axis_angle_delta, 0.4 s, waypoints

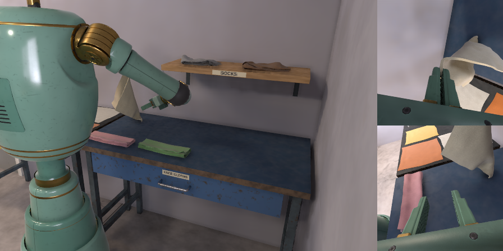R 507 -129 951, 7 87 -49, 100 -8 0, 39. L 640 77 1089, 62 -4 -78, -78 6 -62, 3. Base. Camera -701 -826 1390, 87 34 -36, 37 -93 2

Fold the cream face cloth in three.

right position: 0.0 0.0 0.0; rotation: -0.47 -0.45 -0.76 0.1
left position: 0.0 0.0 1.8; gripper: 0.4
base: 0.0 0.0 0.0
